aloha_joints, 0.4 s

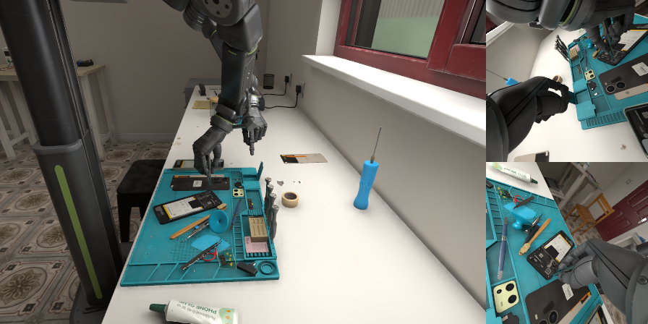R joints 62 30 -129 86 90 -64 -144, 280 -222 823, 3 2 -100, -92 -39 -3, 3, tips 12 32 104, 20 47 106, 5 48 105, -8 34 52, -18 34 47. L joints 59 -2 -121 53 114 -18 -45, 421 -119 842, -6 0 -100, -13 99 1, 0, tips 28 -65 79, 24 -89 104, 5 -33 54, -8 -32 49, -18 -31 46. Torso joints 924. Base. Camera 189 -866 1180, 24 86 -45, 96 -26 2
[1.023, -0.042, -2.104, 0.927, 1.987, -0.315, -0.778, 0.00, 0.028, -0.065, 0.079, 0.024, -0.089, 0.104, 0.005, -0.033, 0.054, -0.008, -0.032, 0.049, -0.018, -0.031, 0.046, 1.081, 0.527, -2.252, 1.500, 1.563, -1.119, -2.506, 0.04, 0.012, 0.032, 0.104, 0.020, 0.047, 0.106, 0.005, 0.048, 0.105, -0.008, 0.034, 0.052, -0.018, 0.034, 0.047, 0.924, 0.000, 0.000, 0.000]

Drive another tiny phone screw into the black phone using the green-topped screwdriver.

[1.023, -0.043, -2.104, 0.926, 1.987, -0.315, -0.778, 0.00, 0.028, -0.065, 0.079, 0.024, -0.092, 0.102, 0.005, -0.033, 0.054, -0.008, -0.032, 0.049, -0.018, -0.031, 0.046, 1.012, 0.661, -2.116, 1.461, 1.738, -1.016, -2.332, 0.00, 0.013, 0.036, 0.103, 0.020, 0.045, 0.106, 0.005, 0.046, 0.105, -0.008, 0.035, 0.052, -0.018, 0.034, 0.047, 0.924, 0.000, 0.000, 0.001]
